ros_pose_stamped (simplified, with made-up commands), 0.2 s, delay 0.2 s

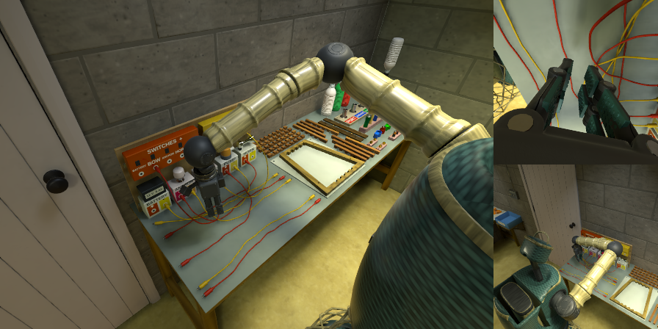R 603 215 137, -3 -9 -100, 94 -34 0, 20. Camera 99 458 762, 63 -46 -63, -59 -81 1
pose: {position: {x: 0.6030, y: 0.2150, z: 0.1370}, orientation: {x: 0.818, y: 0.573, z: -0.041, w: 0.028}}
gripper: {position: 0.0202}

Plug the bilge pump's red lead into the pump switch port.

pose: {position: {x: 0.5701, y: 0.3109, z: 0.0901}, orientation: {x: 0.712, y: 0.701, z: -0.034, w: 0.032}}
